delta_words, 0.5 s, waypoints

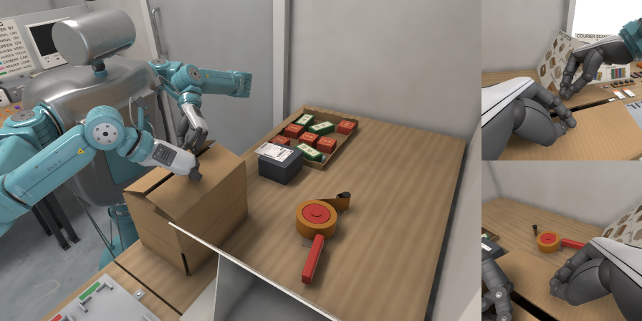R -141 414 564, 13 80 58, 88 17 -44, 0, tips 14 42 124, 21 50 125, 4 48 124. L -180 414 632, -46 70 -54, -79 -6 60, 0, tips 10 -49 120, 24 -44 122, 6 -44 68. Base. Camera 645, -4 57 82, 100 6 0

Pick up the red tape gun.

R up 72 near 52 open 1t501501499i500499499m500502501 L right 1 up 72 away 52 tipaway 0t503497500i498503499m500500500 B500500500
